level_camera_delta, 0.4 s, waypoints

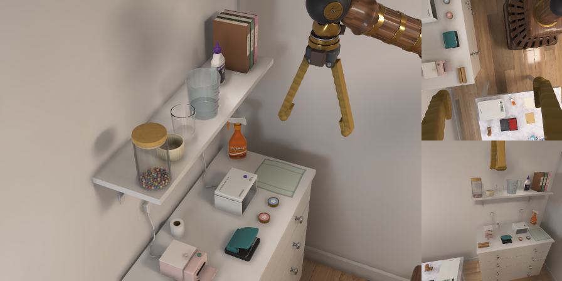R 239 812 1122, 0 100 0, 90 0 -45, 140. Camera 2398, -2 61 79, 100 3 0

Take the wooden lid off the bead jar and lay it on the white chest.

R356511537484549513500
